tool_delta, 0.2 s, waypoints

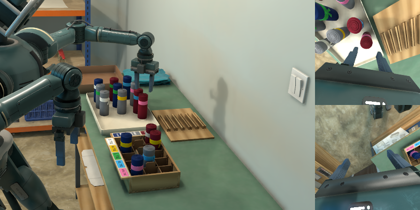R -202 640 1136, 0 100 0, 12 0 99, 110. L -13 765 1934, 0 100 -1, 92 -1 -40, 54. Base. Camera 921, 2 40 92, 100 -6 0

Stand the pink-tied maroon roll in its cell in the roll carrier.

R500500500 L513495511500501500500 B500500500
